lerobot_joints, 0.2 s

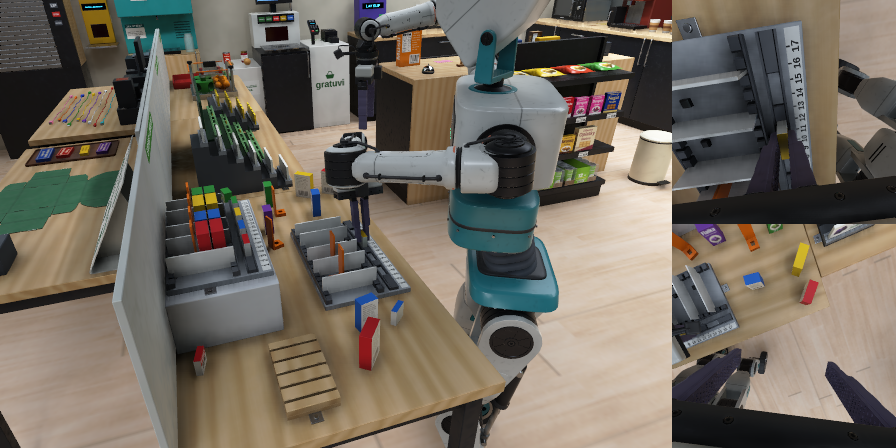R joints -16 134 23 106 -49 81 -152, 400 -334 290, 0 0 -100, 0 -100 0, 128. L joints 85 -4 -100 82 93 -93 26, 363 -33 42, -13 22 -97, -87 -50 0, 13. Torso joints 395. Base. Camera 176 1070 706, 20 -85 -49, -98 -22 -3
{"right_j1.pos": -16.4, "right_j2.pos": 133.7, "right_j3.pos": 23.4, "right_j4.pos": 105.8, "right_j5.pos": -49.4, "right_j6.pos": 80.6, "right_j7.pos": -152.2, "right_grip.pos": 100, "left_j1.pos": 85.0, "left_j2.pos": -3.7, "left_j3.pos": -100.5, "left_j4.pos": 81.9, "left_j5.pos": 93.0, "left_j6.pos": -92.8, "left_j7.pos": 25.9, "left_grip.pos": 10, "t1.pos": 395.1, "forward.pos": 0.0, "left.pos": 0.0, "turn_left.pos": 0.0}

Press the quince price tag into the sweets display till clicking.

{"right_j1.pos": -16.4, "right_j2.pos": 133.7, "right_j3.pos": 23.4, "right_j4.pos": 105.7, "right_j5.pos": -49.3, "right_j6.pos": 80.6, "right_j7.pos": -152.2, "right_grip.pos": 100, "left_j1.pos": 85.0, "left_j2.pos": -3.5, "left_j3.pos": -100.5, "left_j4.pos": 81.8, "left_j5.pos": 92.9, "left_j6.pos": -92.8, "left_j7.pos": 25.7, "left_grip.pos": 18, "t1.pos": 395.5, "forward.pos": 0.1, "left.pos": 0.1, "turn_left.pos": 0.0}
